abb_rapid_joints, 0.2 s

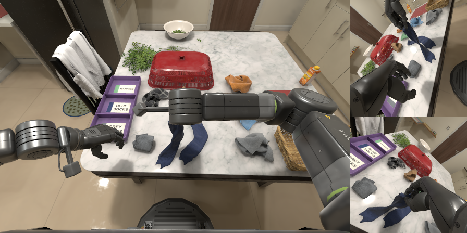R joints 73 20 -81 123 40 -105 90, 383 -3 201, -2 -1 -100, 100 2 -2, 0, tips 17 47 121, 23 59 126, 3 55 124, -12 52 122, -28 54 109. L joints 94 82 -119 140 55 -38 25, 302 218 145, 0 -1 -100, -71 70 0, 39, tips 15 -19 124, 21 -74 125, 4 -74 125, -13 -75 122, -28 -76 109. Torso joints 320. Base. Head 0 52. Camera 77 2 643, 60 0 -80, 0 -100 0
T_ROB_R: MoveAbsJ [72.6,20.0,-80.7,122.8,39.9,-104.7,90.2], vmax, fine, tool0;
T_ROB_R: g_MoveTo 0.0;
T_ROB_R: Set_thumb [16.9,46.8,121.5];
T_ROB_R: Set_index [23.4,58.9,125.7];
T_ROB_R: Set_middle [3.3,55.2,123.9];
T_ROB_R: Set_ring [-12.2,52.2,121.7];
T_ROB_R: Set_little [-27.8,53.8,109.2];
T_ROB_L: MoveAbsJ [94.1,81.6,-118.5,139.7,54.8,-38.3,25.2], vmax, fine, tool0;
T_ROB_L: g_MoveTo 39.5;
T_ROB_L: Set_thumb [14.9,-19.5,124.3];
T_ROB_L: Set_index [20.9,-74.0,125.1];
T_ROB_L: Set_middle [3.9,-73.9,125.1];
T_ROB_L: Set_ring [-12.9,-75.0,121.6];
T_ROB_L: Set_little [-27.9,-76.3,109.4];
Set_torso [320.1];
Set_base [0.0,0.0,0.0];
Set_head [0.0,51.9];

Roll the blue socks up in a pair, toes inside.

T_ROB_R: MoveAbsJ [79.7,20.7,-81.9,125.6,48.2,-103.0,91.8], vmax, fine, tool0;
T_ROB_R: Set_thumb [19.4,69.4,109.3];
T_ROB_R: Set_index [20.0,40.3,118.5];
T_ROB_R: Set_middle [4.0,49.4,121.2];
T_ROB_R: Set_ring [-12.2,53.0,121.7];
T_ROB_R: Set_little [-27.8,53.7,109.2];
T_ROB_L: MoveAbsJ [93.9,81.5,-118.6,139.5,54.6,-38.2,25.3], vmax, fine, tool0;
T_ROB_L: g_MoveTo 39.7;
T_ROB_L: Set_thumb [15.1,-19.5,124.3];
T_ROB_L: Set_index [20.9,-74.0,125.0];
T_ROB_L: Set_middle [4.0,-73.9,125.0];
T_ROB_L: Set_ring [-12.9,-74.3,121.6];
T_ROB_L: Set_little [-27.8,-75.7,109.4];
Set_torso [321.2];
Set_base [-0.2,0.2,0.0];
Set_head [-0.1,51.8];
